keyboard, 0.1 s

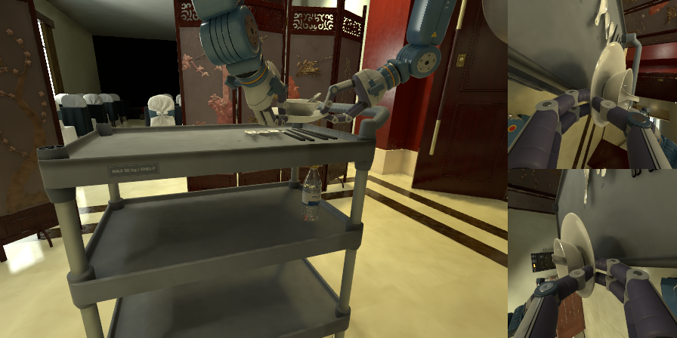R 187 46 660, -85 53 8, 53 84 9, 0, tips 0 -6 142, 12 8 145, -12 7 144. L 62 46 592, 42 54 73, 38 -83 40, 0, tips 0 7 143, 12 -8 144, -12 -6 144. Camera 1040, 0 29 96, 100 -1 0

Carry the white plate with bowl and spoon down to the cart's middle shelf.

R> d9 f4 s14 e1 j1 L> d8 f4 s12 i1 e1 l1
